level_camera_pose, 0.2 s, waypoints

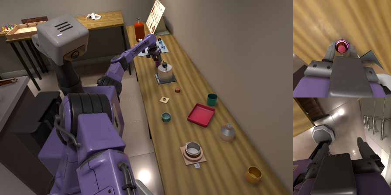R -12 510 -52, 0 100 0, -6 0 -100, 94. L 18 738 1321, 21 94 27, 78 1 -63, 42. Base. Camera 800, -6 65 76, 100 9 0
R497627237500600500494500400094 L505685580521594527578501437042 B500500500

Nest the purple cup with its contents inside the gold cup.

L505676580521594527578500437036
